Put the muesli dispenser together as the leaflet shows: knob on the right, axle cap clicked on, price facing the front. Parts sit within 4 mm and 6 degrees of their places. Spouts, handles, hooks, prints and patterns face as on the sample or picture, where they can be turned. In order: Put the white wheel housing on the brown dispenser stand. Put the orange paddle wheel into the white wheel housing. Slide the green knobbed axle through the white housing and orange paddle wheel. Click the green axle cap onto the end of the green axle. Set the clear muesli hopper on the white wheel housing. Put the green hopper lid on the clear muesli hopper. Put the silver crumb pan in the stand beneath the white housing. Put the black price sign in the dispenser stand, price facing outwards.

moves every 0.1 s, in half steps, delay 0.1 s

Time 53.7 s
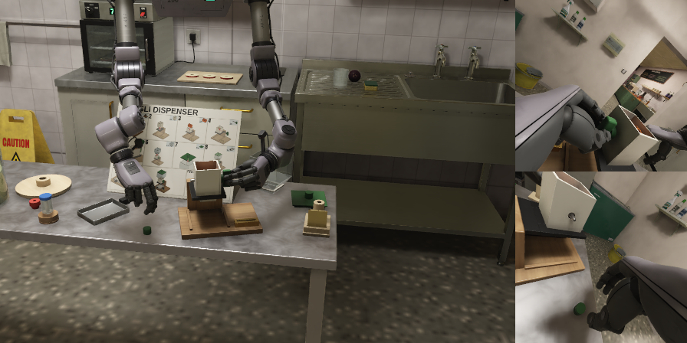C523 R423667578501600501575499434042t515518624i523576625m505574625r489540567l473537560e397594668 L481649595407523473474507596007t516466624i521443625m505444625r488457556l472460550e507594695

R501520502498494501500t500501500i500499500m500501500r500500499l500501500
Rm500503500r500500501l500500501
R500500500500500500500m500504501l500500501
hold
hold
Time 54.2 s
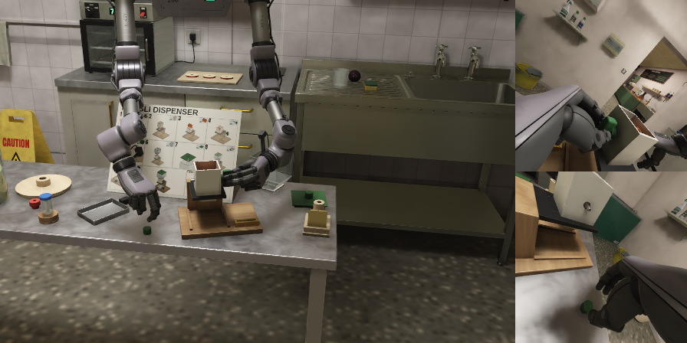C523 R424672579500600500578500438037t515521624i523573625m505573625r489540566l473538560e397593666 L481649595407523473474507596007t516466624i521443625m505444625r488457556l472460550e507594695

R500520500
R500540500
R500544500
R500538500
R500534500
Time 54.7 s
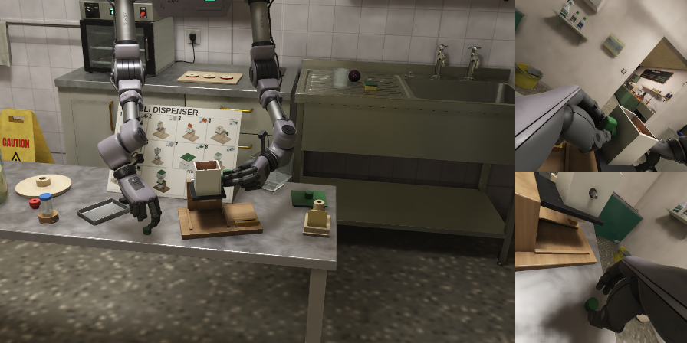C523 R424678579500600500578500438038t515520624i523573625m505573625r489540566l473538560e398591662 L481649595407523473474507596007t516466624i521443625m505444625r488457556l472460550e507594695

R500526500
R500516500
hold
hold
Rt500502500i500498500m500498500
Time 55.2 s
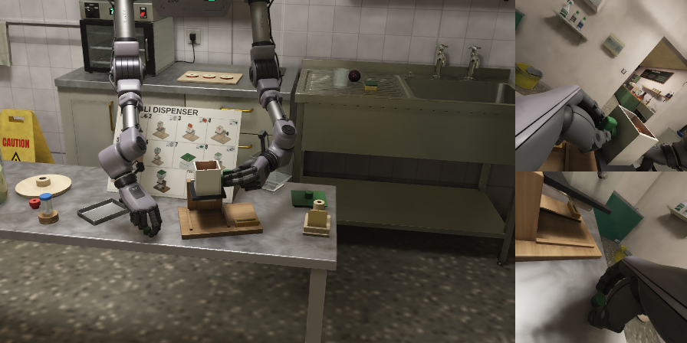C523 R424684579500600500578500438038t515520624i523573625m505573625r489540566l473538560e399588656 L481649595407523473474507596007t516466624i521443625m505444625r488457556l472460550e507594695

Rt500505500i500495500m500495500
Rm500495500
Rt500505500i500495500m500495500
Rt500504500i500495500m500495500
Rt500504500i500495500m500495500
Rt500505500i499495500m500495500
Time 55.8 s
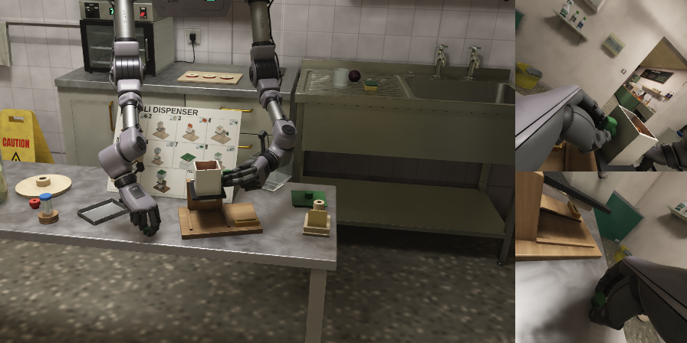C523 R424684579500600500578500438026t515525625i522566625m505566625r489540566l473538560e399588656 L481649595407523473474507596007t516466624i521443625m505444625r488457556l472460550e507594695

Rt500505500i499495500m500495500
Rt500505500i499494500m500495500
Rt500501500i500496500m500497500
Rt501515495i499493497m500494497r500501498l500500499
Rt503529489i499488495m500488494r500500497l500500497
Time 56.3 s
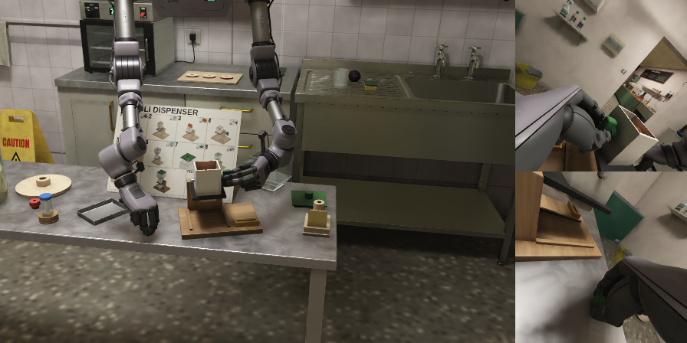C523 R424684579500600500578500438017t515528625i522560626m505560626r489540566l473538560e399588657 L481649595407523473474507596007t516466624i521443625m505444625r488457556l472460550e507594695

Rt505539482i499483492m500484491r500500497
Rt504537483m500483491r500500497l500500498
Ri498481492m500482490r500500497l500500498
Rt503529488i499485494m500485493r500500497l500500498
Rt503526490i499487495m500487494r500500497l500500498
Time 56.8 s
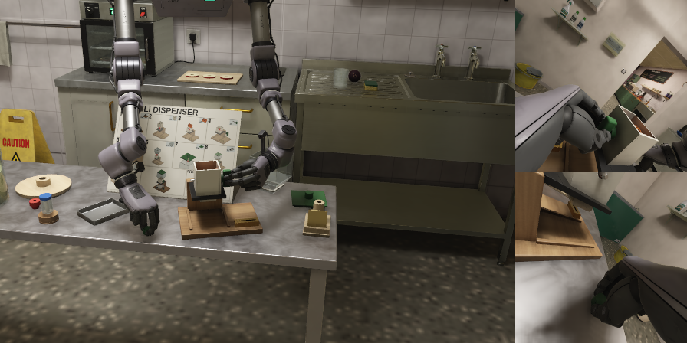C523 R424684579500600500578500438013t515531624i522559625m505560625r489540562l473538556e399588656 L481649595407523473474507596007t516466624i521443625m505444625r488457556l472460550e507594695

R500496500r500501497l500501498
R500480500r500501497l500501498
R500464500502500499500
R500460500509506492500r500501498l500501498
R502464499517512486500
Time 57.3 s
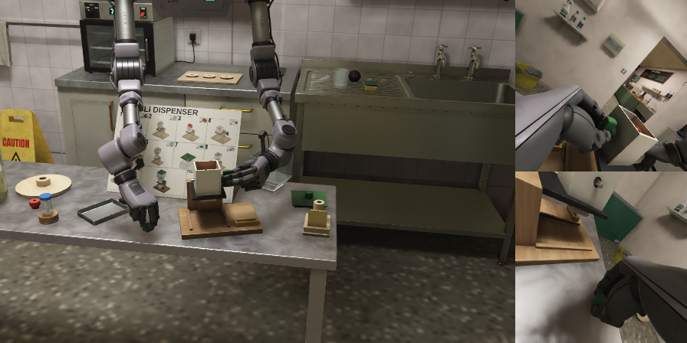C523 R424680579500600500578500438014t515531624i522559625m505560625r488541557l473539553e398590660 L481649595407523473474507596007t516466624i521443625m505444625r488457556l472460550e507594695

R503468497520514481500r500502499
R504472499522516479500l500501499
R504476499523518478500
R507478499523518478500
R506480501523518478500
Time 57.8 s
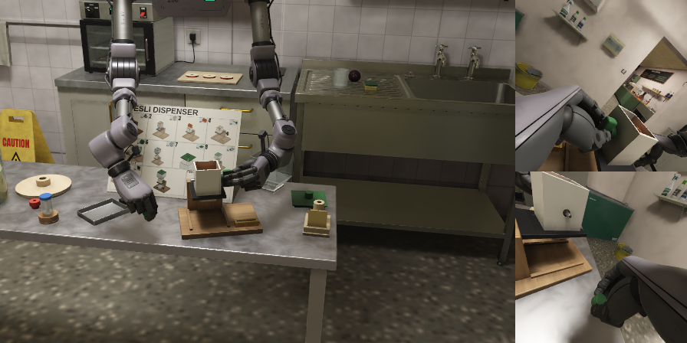C523 R425672579515598516570500429014t515531624i522559625m505560625r488543556l472540551e394590659 L481649595407523473474507596007t516466624i521443625m505444625r488457556l472460550e507594695

R507482502523516478500
R508482504523516478500 Lt504465483i498522490m500516492
R508482504522518479500
R508484504523518478500
R508484504523518478500
